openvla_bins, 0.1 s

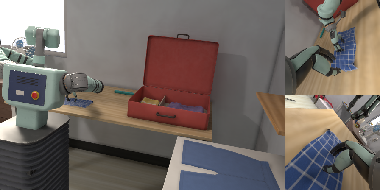R -564 44 2089, -8 95 31, -96 -16 22, 46, tips 13 10 104, 18 68 105, 3 69 105. L -701 -63 2030, -8 95 31, -86 9 -50, 29, tips 13 -18 105, 18 -60 106, 3 -60 105. Base. Camera 748, 8 -95 -31

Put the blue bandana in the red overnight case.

128 129 128 128 128 128 144 128 128 128 128 128 128 128 128 128 128 128 128 128 128 128 93 128 128 128 128 128 128 128 128 128 128 128 128
